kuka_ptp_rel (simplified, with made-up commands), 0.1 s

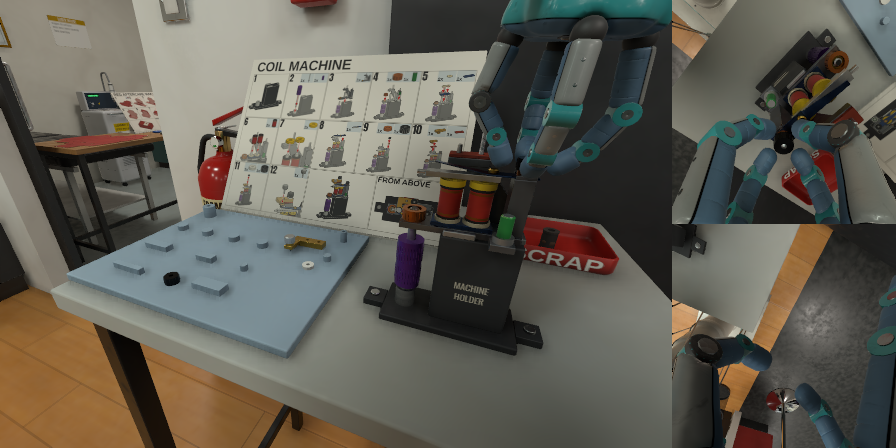R joints 112 71 -91 112 -64 85 -10, 403 -240 245, 0 -1 -100, -34 -94 1, 30, tips 0 -21 111, 94 0 111, 0 22 111, -93 0 111. L joints 108 23 -86 83 -73 84 169, 431 -15 169, 4 7 -100, 1 100 7, 22, tips 0 18 123, 18 0 123, 0 -18 123, -17 0 123. Torso joints 467. Base. Head 22 24. Camera 162 35 215, 85 34 -41, 37 -93 0

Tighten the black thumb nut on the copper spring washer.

L: PTP_REL {A1 -0.02, A2 -0.03, A3 0.02, A4 -0.01, A5 -0.03, A6 0.00, A7 -0.19}
L: GRIP(12.9)
L: SET_thumb({thumb_x 0.0, thumb_y -3.1, thumb_z 0.0})
L: SET_index({index_x -2.5, index_y 0.0, index_z 0.0})
L: SET_middle({middle_x 0.0, middle_y 2.5, middle_z 0.0})
L: SET_ring({ring_x 2.1, ring_y 0.0, ring_z 0.5})
